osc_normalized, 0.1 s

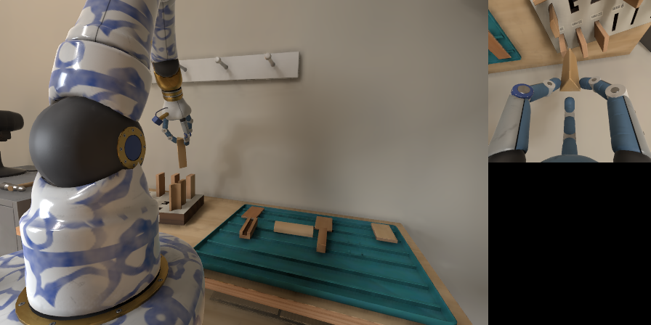R 571 229 265, 49 11 -86, 46 81 37, 32, tips 0 -24 147, 22 13 147, -20 12 145. Base. Camera -142 -261 314, 93 34 -15, 35 -94 3

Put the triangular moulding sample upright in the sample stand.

[-0.034, 0.093, -0.006, -0.060, -0.032, 0.101, 0.58, 0.000, 0.000, 0.000, 0.000, 0.000, 0.000, 0.000, 0.000, 0.000, 0.000, 0.000, 0.000]
